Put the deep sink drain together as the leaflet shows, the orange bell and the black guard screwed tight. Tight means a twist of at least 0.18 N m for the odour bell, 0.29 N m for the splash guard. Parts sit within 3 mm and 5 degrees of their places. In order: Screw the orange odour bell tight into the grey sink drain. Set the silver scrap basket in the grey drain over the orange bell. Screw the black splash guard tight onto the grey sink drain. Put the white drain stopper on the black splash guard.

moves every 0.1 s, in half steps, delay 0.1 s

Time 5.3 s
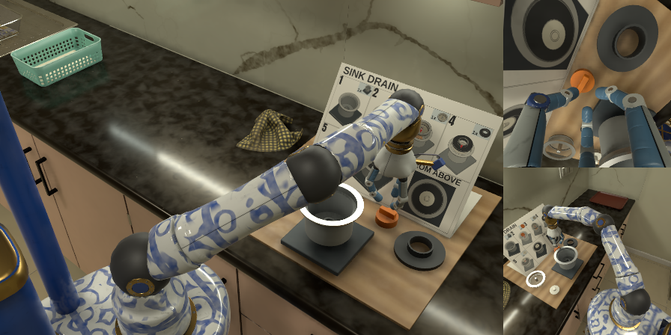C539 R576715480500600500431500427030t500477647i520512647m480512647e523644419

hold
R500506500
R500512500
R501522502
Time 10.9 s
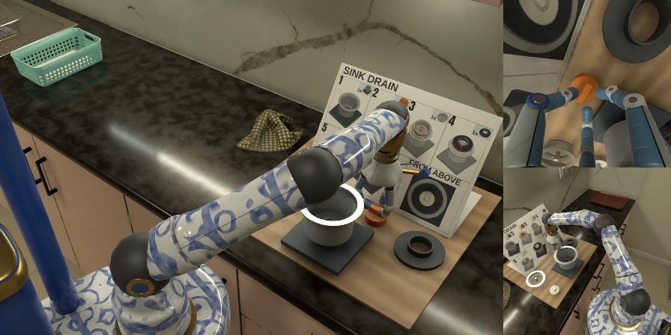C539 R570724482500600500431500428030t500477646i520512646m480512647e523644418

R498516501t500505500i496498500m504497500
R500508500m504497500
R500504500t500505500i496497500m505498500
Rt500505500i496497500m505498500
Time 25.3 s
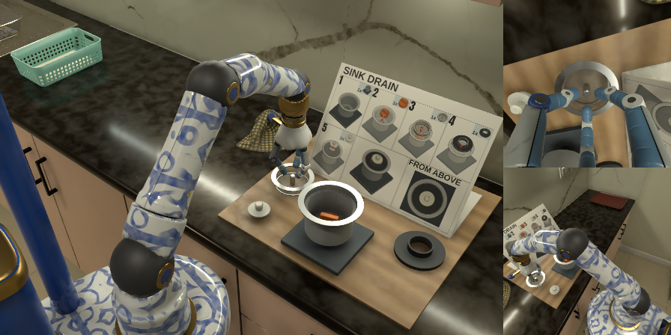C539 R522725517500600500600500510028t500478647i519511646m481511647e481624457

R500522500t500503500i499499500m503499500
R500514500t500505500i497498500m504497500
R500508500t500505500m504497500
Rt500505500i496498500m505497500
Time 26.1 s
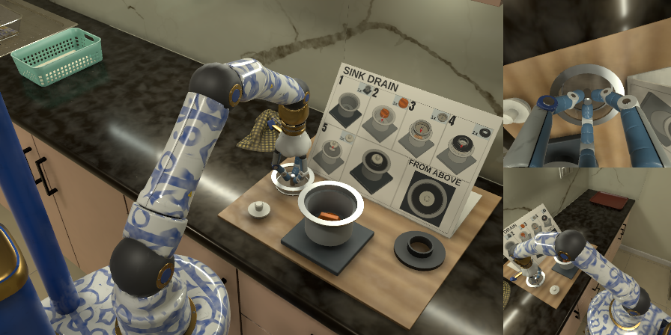C539 R522729517500600500600500510012t500487647i513508646m488508647e482626459

Rt500499499i496497500
Rt500505498i497498498m506496497
Rt500511496i492495495m512493494
R499498498t500512495i490494493m514492493
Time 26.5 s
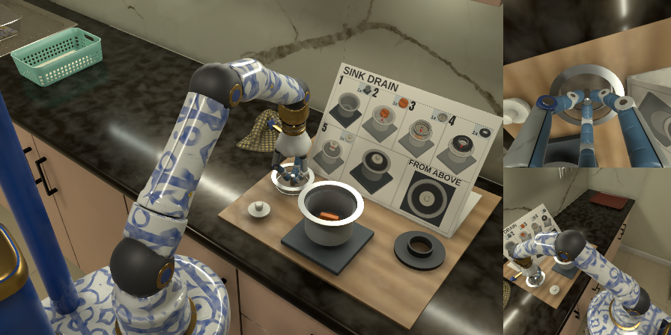C539 R522729517500600500600500510010t500487647i511507647m488507647e482626459

R499492498
R499482498
R502466495
R505446487m512491493
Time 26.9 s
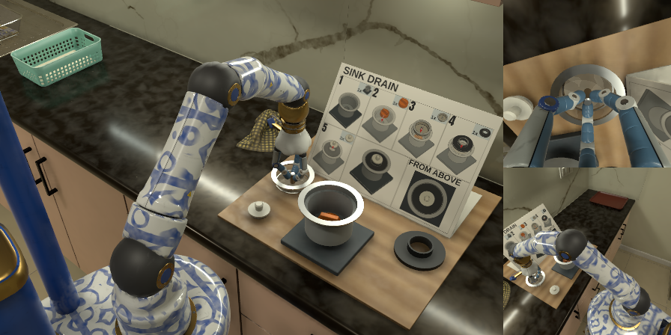C539 R522727517500600500600500510009t500488647i511507646m489507647e482625458

R508426474
R513412466t500511495i489493493m513491492
R516406458t500512494i487492492m514490491
R520406450t500513493i486492491m516489490
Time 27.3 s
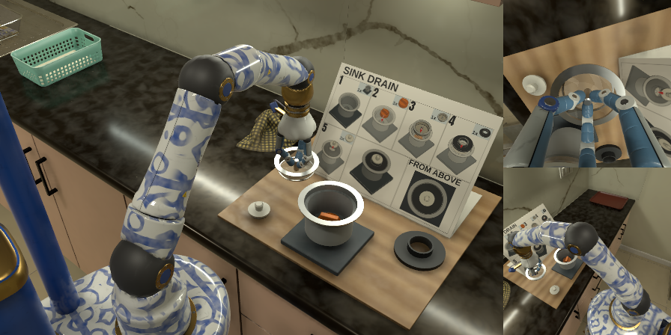C539 R524710511500600500600500510009t500488647i511507646m489507647e479618451

R522420440t500514493i485491491
R526440430m517489489
R531464417
R535482406
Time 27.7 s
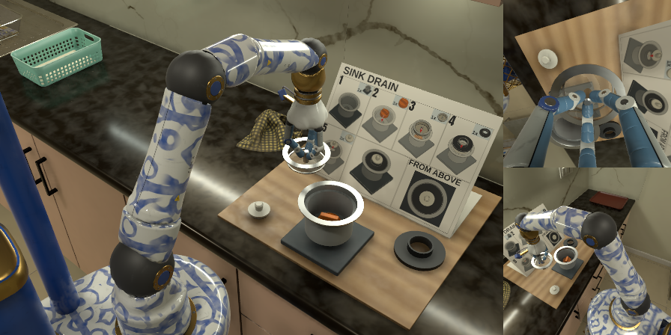C539 R529694497500600501600500510008t500489647i511507646m490507647e476610440

R536494403
R535502406
R529506417
R524506435498500501500
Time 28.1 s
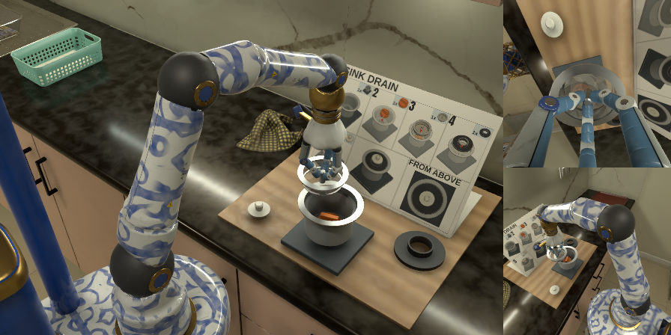C539 R536693476500600501600500510008t500489647i511507646m490507647e475605429

R518504455t500511494i487492492m514489491
R511502471t500510495i489493493m512490492
Ri490494494m511490493
R501500497
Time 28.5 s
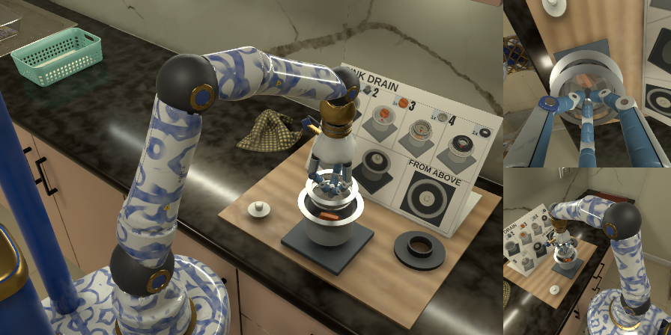C539 R540694467500600500600500510009t500488647i511507646m489507647e475604425

R500500500
hold
hold
hold
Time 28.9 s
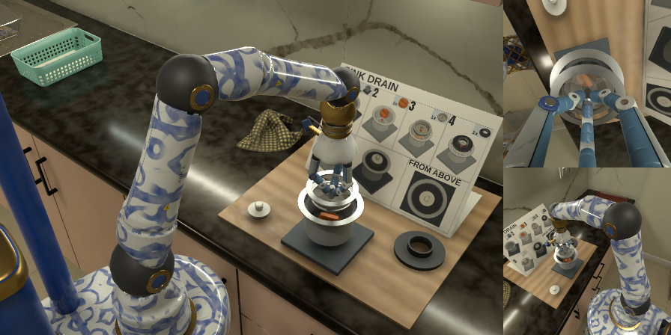C539 R540695467500600500600500510009t500488647i511507646m489507647e475604425

hold
R500504500
R499510498
R499518498
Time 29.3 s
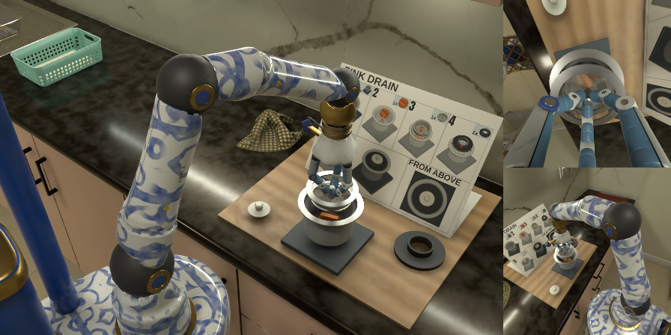C539 R540695467500600500600500510009t500488647i511507646m489507647e475604426

R499528498
R499534498
R500536500
R500532500
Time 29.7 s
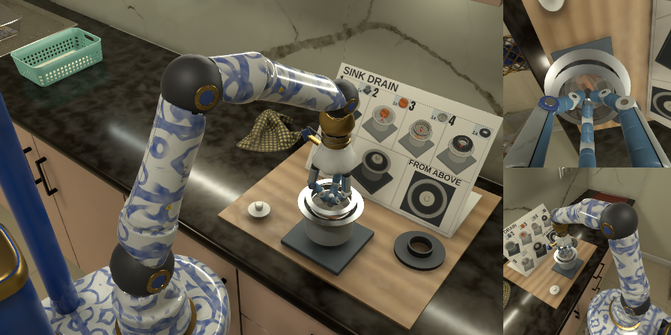C539 R539702466500600500600500510009t500488647i511507646m489507647e477605427

R500524500i489493494m512490493
R500518500i490493494m512491493
R500514500
R500508500
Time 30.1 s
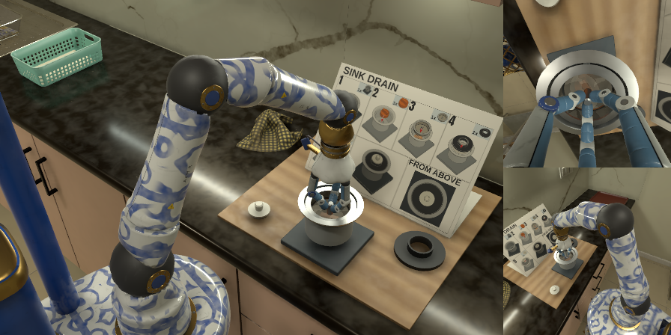C539 R539707466500600500600500510009t500488647i511507646m489507647e478606428

R497504499
hold
R500500500
hold
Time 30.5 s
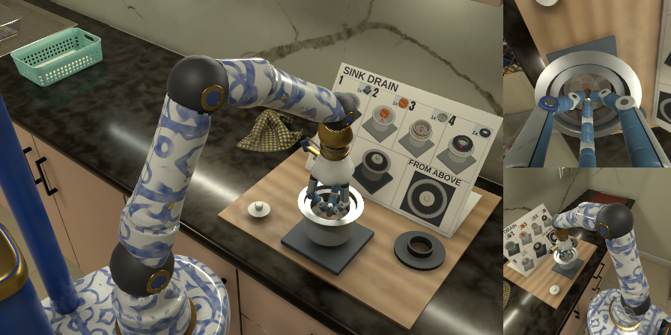C539 R539708466500600500600500510009t500488647i511507646m489507647e479606428

hold
Rt500507497i492495496m509493495
Rt500503499i497498499m503497499
R500498500t500499500i501500500m499500500
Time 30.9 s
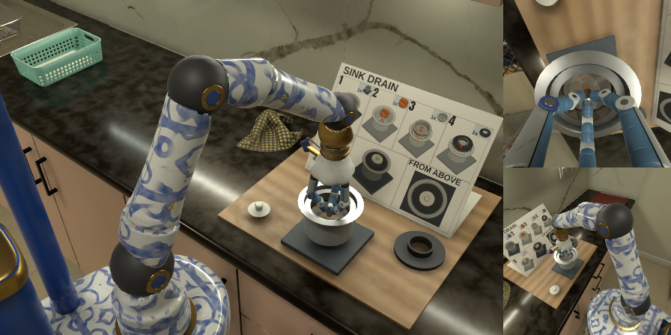C539 R539708466500600500600500510009t500488647i511507646m489507647e479606428

Rt500499500i501501500m499501500
Rt500498499i501501499m498501499
Rt500498499i502501499
Rt500494500i505503500m495503500
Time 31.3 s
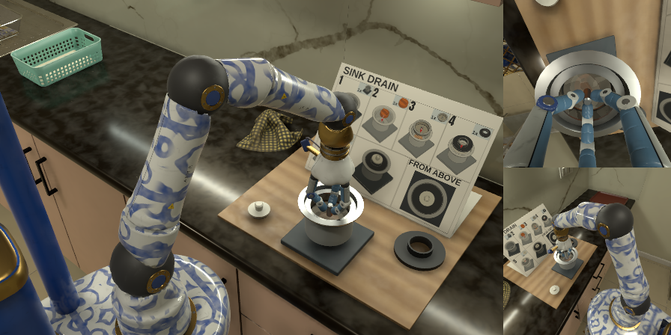C539 R539708466500600500600500510014t500486647i513508646m487508647e479606428

R500498500t500493500i506503501m494503500
R500492500500498500500t500495500i504502501
R500482500500496500500m498501500
R502464499500490500500
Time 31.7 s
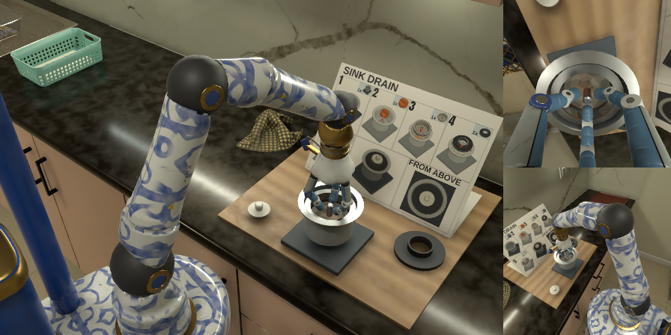C539 R539707466500600500599500511026t500479647i518510647m482511647e478606428

R505448498500478500500t500497500i503501500m498501500
R518440496500462500500t500492500i507504500m493504500
R536442493500448500500t500487500i512507500m488506500
R559456490498436501500t500484500i515509500m485508500
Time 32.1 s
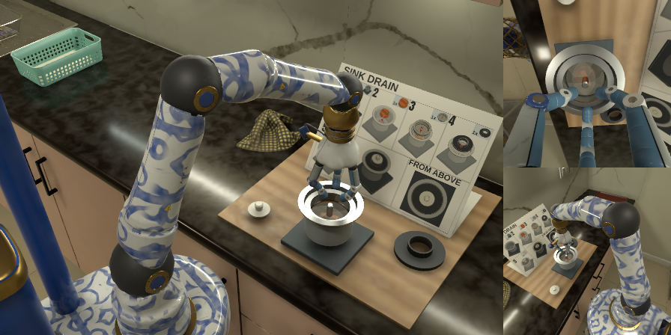C539 R542695466500600500595500533035t500474647i522512647m478513647e477605426

R579472485498430501500t500486500i513508500m487507500
R593488483500430500500
R600498480500430500500i504502500
R605502480499428498500
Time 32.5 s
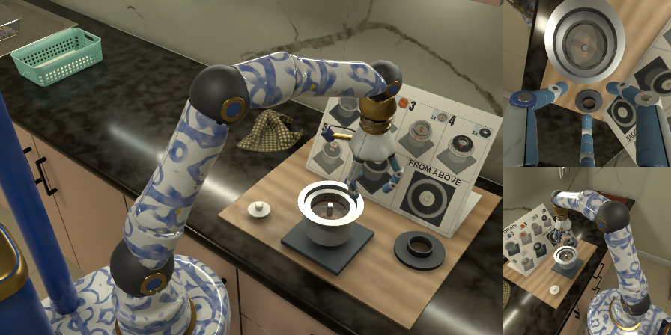C539 R560690462499600500565501576067t500458647i536521647m464520647e487610426

R605504480499428498500
R597510482499430498500
R587520484501432497500
R565536489502436499500
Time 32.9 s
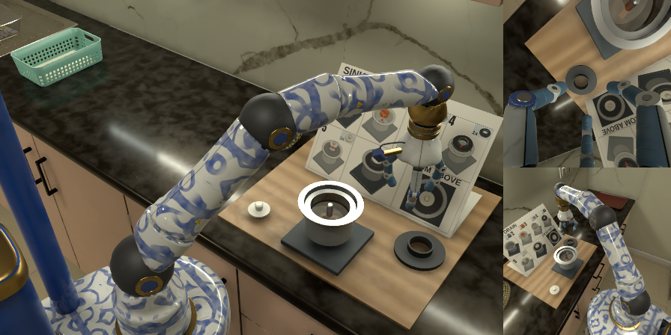C539 R582691458499600499516501599068t500458647i536521647m463521647e505623427

R542552492499438498500
R523570497499440498500
R510578498501444497500
R504576500501450497500
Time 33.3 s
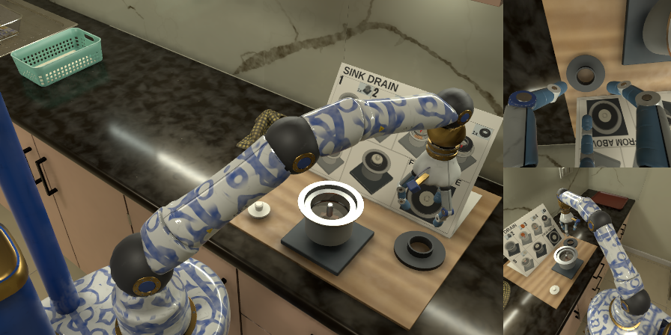C539 R590704456499600500469500595068t500458647i536521647m463521647e515634426

R503564501499456498500
R503544501500468500500
R502526499500482500500
R500512500
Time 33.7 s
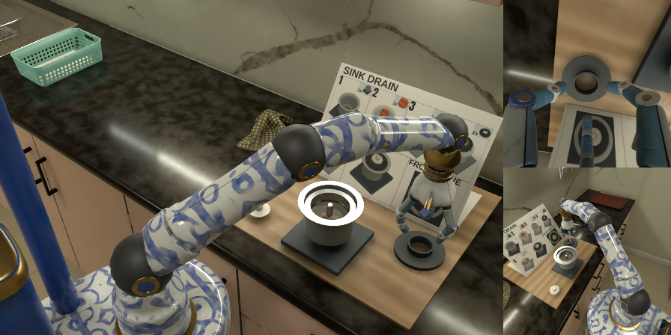C539 R591716456499600500443500582068t500458647i536521647m463521647e518637425

R498504501502498499500
R500500500
hold
hold
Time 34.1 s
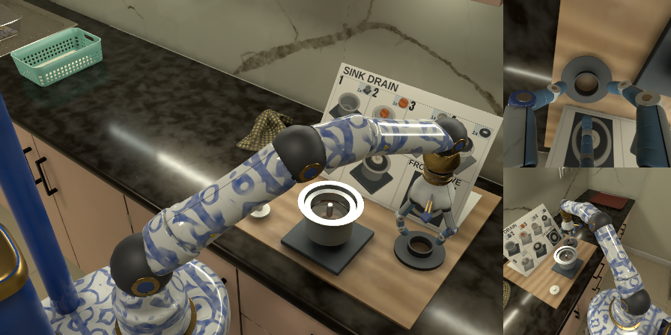C539 R591717456500600500441500581068t500458647i536521647m463521647e518637425

hold
hold
R500504500
R500510500
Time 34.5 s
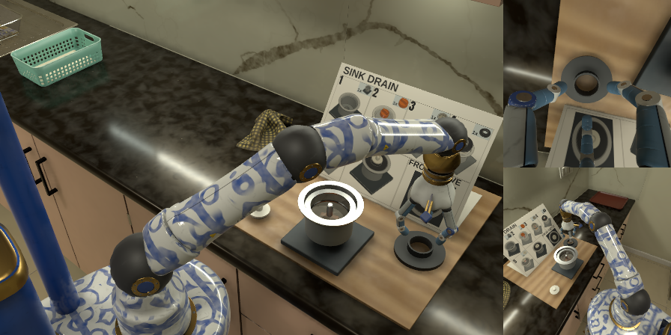C539 R591717456500600500441500581068t500458647i536521647m463521647e518637425

R499522498
R501530497
R502534499499500498500
R499536498
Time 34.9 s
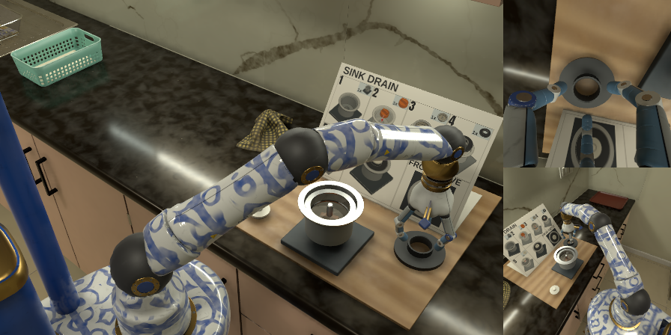C539 R591723456500600500441500581068t500458647i536521647m463521647e519639425

R499530498
R502522499500502500500t500503500i497499500m503499500
R500514500t500505500i495497500m505497500
R500508500t500505500
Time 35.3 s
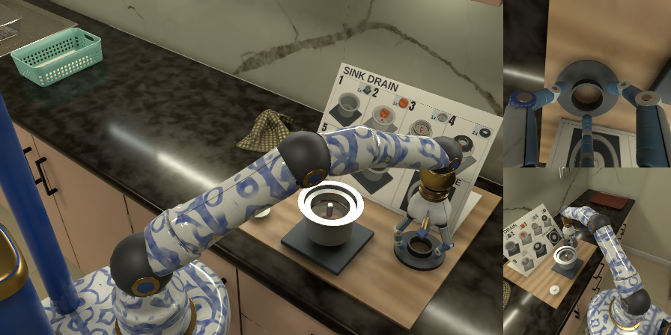C539 R591729456500600500442500582066t500459647i535521647m464521647e520641425

Rt500505500i495497500m505497500
Rt500505500i495497500m505497500
Rt500505500i495497500m505497500
Rt500505500i499500500m501500500
